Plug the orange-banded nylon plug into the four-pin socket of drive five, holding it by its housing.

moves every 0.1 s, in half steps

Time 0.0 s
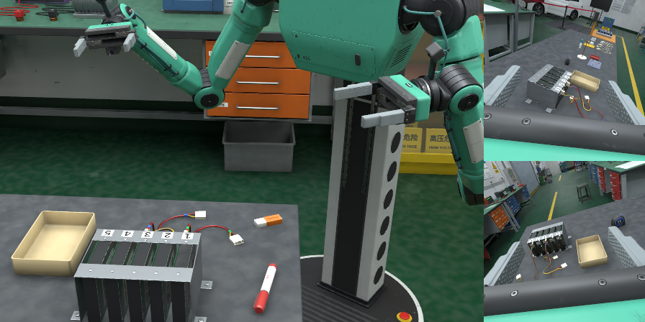C527 R417605604497508400401512504110e473664699 L547602506404508473473495596110e639670563

R503498501 L503498501
R504502494501498502500
R506510484503494503486
R511524465509488505500
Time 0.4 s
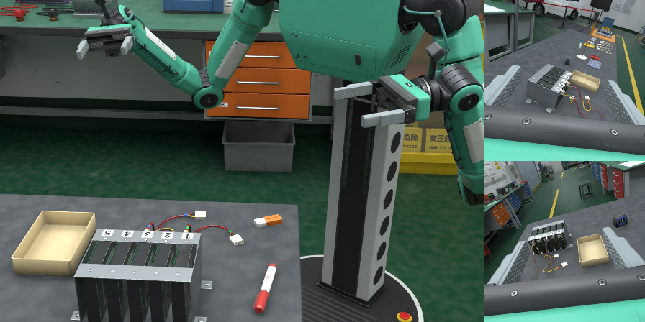C527 R417607601500510400401511501096e472664699 L547602506404508473473495596110e639670563

R514540443513482510488
R518550428516476512500
R520556421518474512488
R520556421520474511500
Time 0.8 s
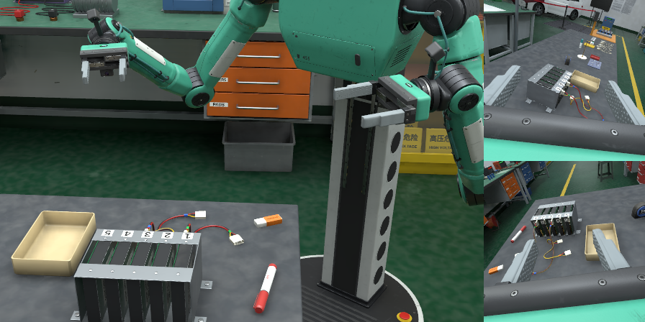C527 R421619585516523404401503484072e465661694 L547602506404508473473495596110e639670563

R521558420521472513487e452480451
R521558420520472515500
R519558419519472513488
R518556422521474513500
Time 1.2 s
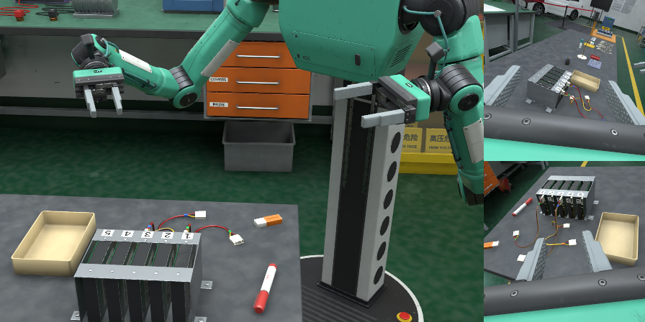C527 R425632567533539414407497463047e455656683 L547602506404508473473495596110e639670563

R518558422521474513488
R519556424519474513500
R520556423519472513488e475478410
R518556422519472513500
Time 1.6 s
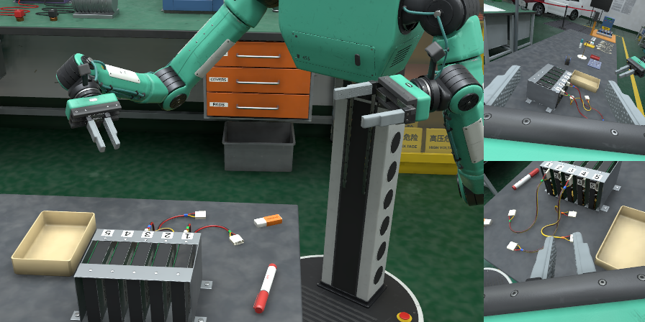C527 R429644551544553427416496446023e448651665 L547602506404508473473495596110e639670563

R518558422519474513488
R516556423519474513500
R517556425519474513489
R517554429519476513500
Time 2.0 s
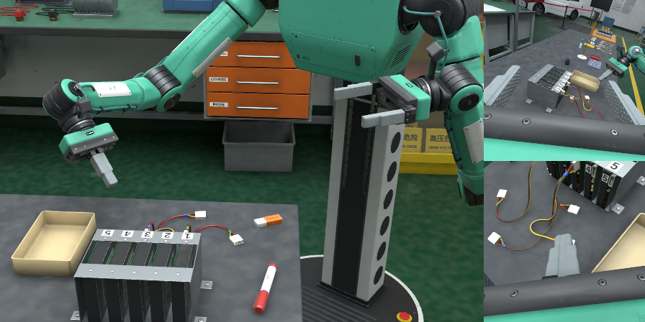C527 R433659532552568449432498427000e445643644 L547602506404508473473495596110e640670563

R519554435516478511500
R524550446510486509500
R530550458505492506500
R533548470
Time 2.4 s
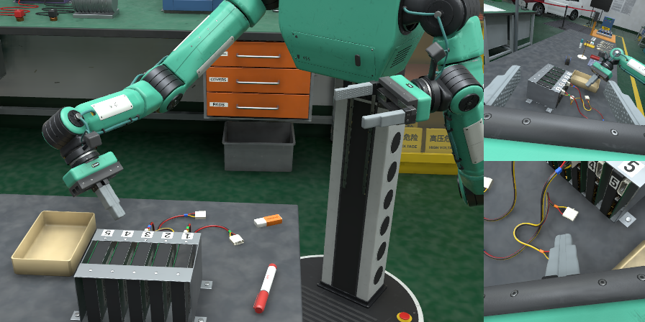C527 R439670520553574459440500420000e448637628 L548602506404508473473495596110e640670563

R531544477 L500498504
R525536482
R518522487e518506481
R509510496
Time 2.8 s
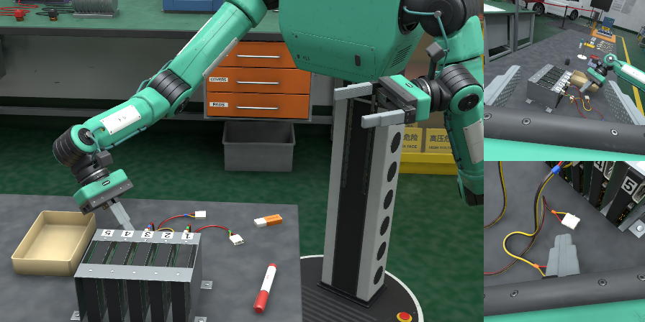C527 R443677516553574459439500420000e452639624 L547602506404508473473495596110e639670563

hold
R501496502500500500500
hold
R501498502
hold
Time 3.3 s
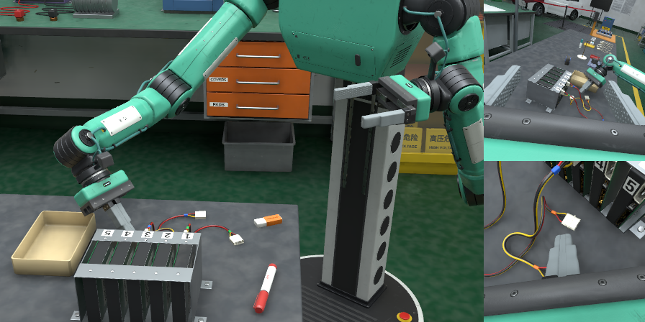C527 R444678516553574459439500420000e452640624 L547602506404508473473495596110e639670563

R502498504
R502496505
hold
hold
hold
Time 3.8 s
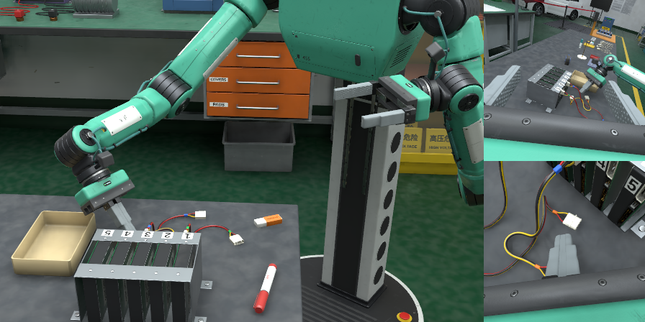C527 R444678517553574459439500420000e452640625 L547602506404508473473495596110e639670563

R504498498
R506500495
R512504488
R520508482
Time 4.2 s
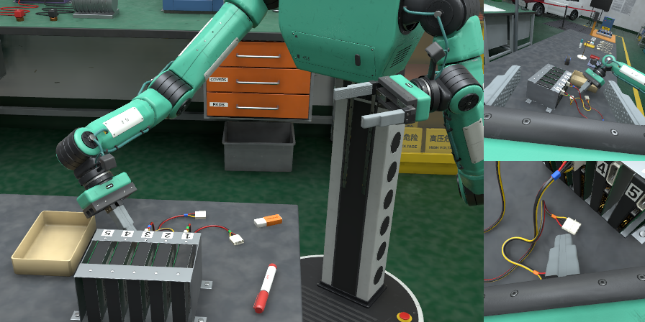C527 R446678514553574459439500420000e453640623 L547602506404508473473495596110e639670563

R523510479
R524510476
R525510478
R520510482
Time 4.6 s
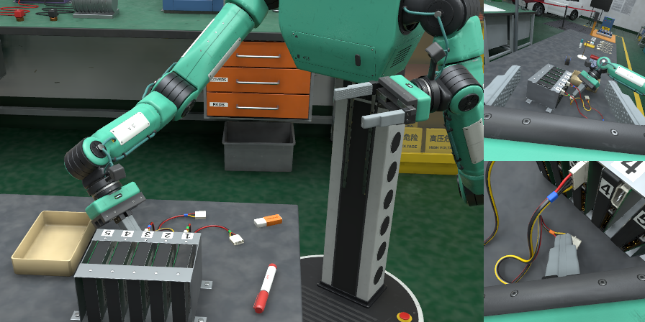C527 R451681509553574459439500420000e456639619 L547602506404508473473495596110e639670563

R514510487
R508510494
R505510498
R504508500
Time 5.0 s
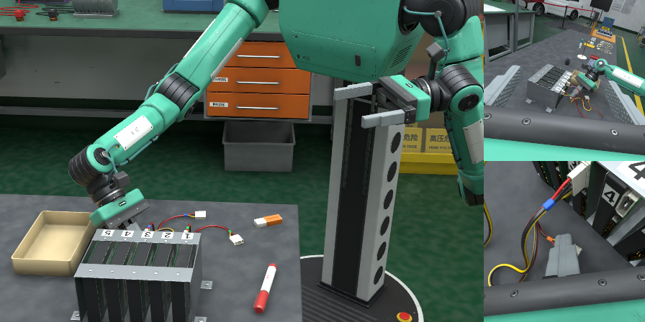C527 R453684507553574459439500420000e458639617 L547602506404508473473495596110e639670563

R503504501
R503504501
hold
hold
R499504503503500501500
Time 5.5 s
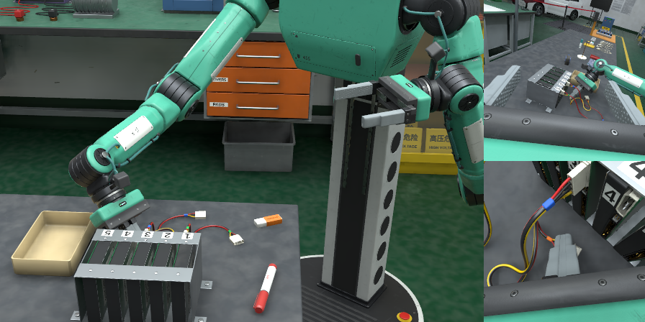C527 R453684507553574459439500420000e458639616 L547602506404508473473495596110e639670563

R496504506
R489504509503500503500
R481504515
R473504518504502505500 L499498503
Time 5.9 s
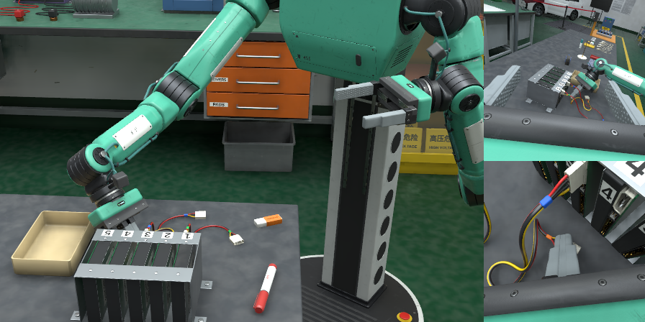C527 R451684508553575461440500420000e457638616 L548602506404508473473495596110e640670563

R472504521504502505500
R472504521504500505500
R474504520504500505500
R473504518504500505500
